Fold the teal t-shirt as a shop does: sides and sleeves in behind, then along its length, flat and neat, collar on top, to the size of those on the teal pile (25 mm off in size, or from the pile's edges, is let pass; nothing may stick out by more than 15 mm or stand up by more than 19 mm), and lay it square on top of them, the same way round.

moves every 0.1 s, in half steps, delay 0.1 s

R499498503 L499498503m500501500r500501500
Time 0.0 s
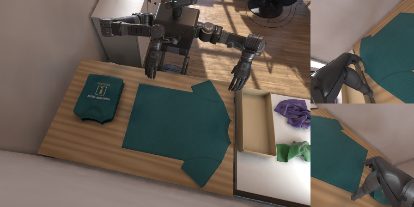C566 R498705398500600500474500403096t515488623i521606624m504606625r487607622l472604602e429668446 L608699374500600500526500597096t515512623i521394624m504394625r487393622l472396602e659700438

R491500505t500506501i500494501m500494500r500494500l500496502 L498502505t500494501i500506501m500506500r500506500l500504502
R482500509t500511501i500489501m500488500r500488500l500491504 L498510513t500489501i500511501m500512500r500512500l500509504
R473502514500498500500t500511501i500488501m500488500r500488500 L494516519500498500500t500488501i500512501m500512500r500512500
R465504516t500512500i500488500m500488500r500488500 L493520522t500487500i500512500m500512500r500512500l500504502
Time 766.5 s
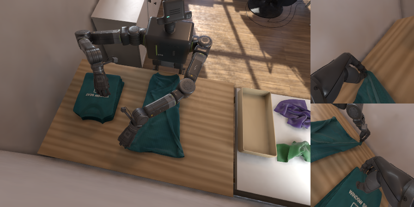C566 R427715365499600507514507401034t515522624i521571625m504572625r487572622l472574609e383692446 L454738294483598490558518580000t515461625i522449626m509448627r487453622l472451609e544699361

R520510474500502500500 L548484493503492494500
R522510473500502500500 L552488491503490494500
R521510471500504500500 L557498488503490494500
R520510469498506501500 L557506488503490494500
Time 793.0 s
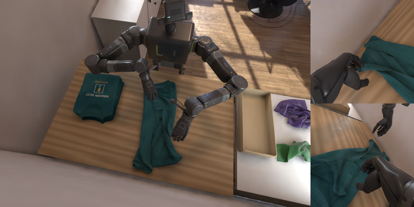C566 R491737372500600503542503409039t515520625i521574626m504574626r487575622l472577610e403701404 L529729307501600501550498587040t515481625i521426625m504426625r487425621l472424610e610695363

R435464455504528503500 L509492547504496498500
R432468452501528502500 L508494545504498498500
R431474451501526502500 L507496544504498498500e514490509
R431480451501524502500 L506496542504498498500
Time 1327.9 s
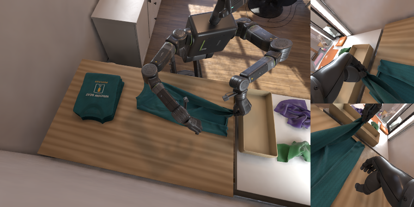C566 R554742318495600502597505477047t515516624i521578625m504579625r488579621l473581609e490697385 L619727335501600500442501582000t515457624i523447627m502453625r487453621l473451609e666670405

L516498526501502502500
L515498528500504500500
L515498528
L516498530500504500500
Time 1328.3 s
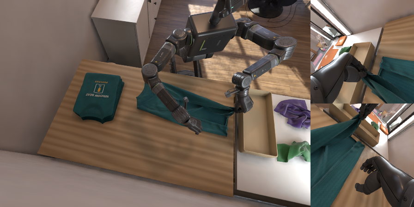C566 R554742318495600502597505477047t515516624i521578625m504579625r488579621l473581609e490697385 L622727340500600500444500583000t515457624i523447627m502453625r487453621l473451609e674669408

L515500533500504500500
L515500533500504500500e524492515
L514500531500504500500e521492514
L513502534500504500500e523498513
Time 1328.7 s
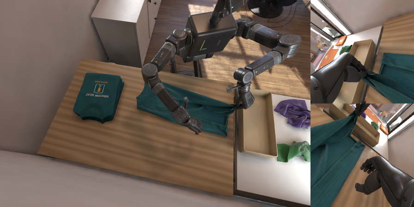C566 R554742318495600502597505477047t515516624i521578625m504579625r488579621l473581609e490697385 L625727346500600499447501584000t515457624i523447627m502453625r487453621l473451609e678668411

L513502534502504499500e520498512
L512502532502504499500e521496514
L510502531500504500500
L510504531
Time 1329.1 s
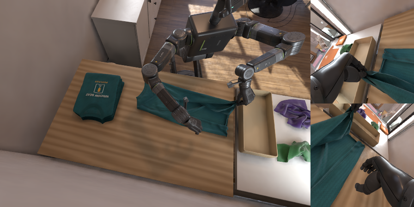C566 R554742318495600502597505477047t515516624i521578625m504579625r488579621l473581609e490697385 L628728352501600500449500586000t515457624i523447627m502453625r487453621l473451609e683667414

L510506531500504500500
L510506528
L510508528501504502500
L510508527
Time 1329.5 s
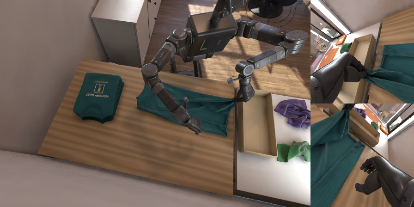C566 R554742318495600502597505477047t515516624i521578625m504579625r488579621l473581609e490697385 L630730359500600500452501587000t515457624i523447627m502453625r487453621l473451609e688668417

L507508526500502500500
L506508524500502500500
L508508523500504500500
L507508521
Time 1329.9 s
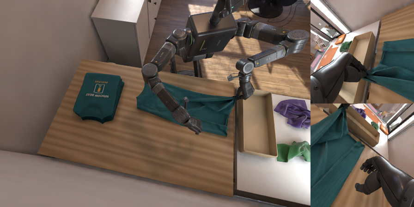C566 R554742318495600502597505477047t515516624i521578625m504579625r488579621l473581609e490697385 L631732363500600500453500588000t515457624i523447627m502453625r487453621l473451609e690668418

L508508519500502500500
L507506517
L504504516500502500500
L503502510
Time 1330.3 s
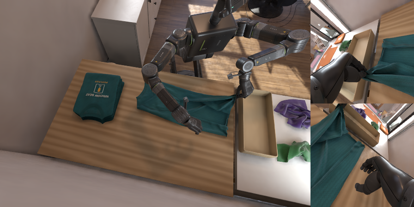C566 R554742318495600502597505477047t515516624i521578625m504579625r488579621l473581609e490698385 L632734367500600500455500589000t515457624i523447627m502453625r487453621l473451609e693669420

hold
hold
hold
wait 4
R506498503502502499500t500502500i500499500m500499500r500498500l500498500 L500494504500504500500
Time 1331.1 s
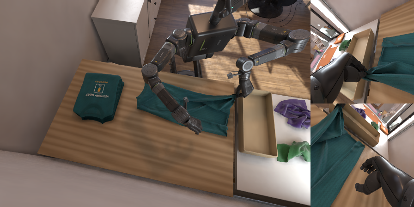C566 R554742318495600502597505477047t515516624i521578625m504579625r488579621l473581609e490698385 L632735368500600500455500589000t515457624i523447627m502453625r487453621l473451609e693670420

R512498505505502497500t500507500i500497500m500498500 L499492507500506500500
R514498506508502498500t500502500i500499500m500499500r500499500 L500490509500508500500e505490509
R514498506510502497500t500499500m500499500 L498490510500510500500
R517498507510502497500 L498488510500510500500
